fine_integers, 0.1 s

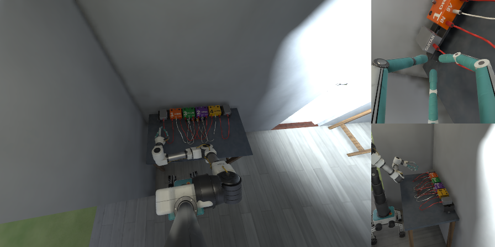R 544 126 188, 88 -7 -47, -47 3 -88, 25, tips 0 -18 200, 17 9 200, -16 10 200. Base. Camera 40 -13 1188, 47 -7 -88, -15 -99 0
54381,12632,18842,-15083,16260,-9806,2458,0,-1837,19987,1656,928,19996,-1606,962,19998,0,0,0

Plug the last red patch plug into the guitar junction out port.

done
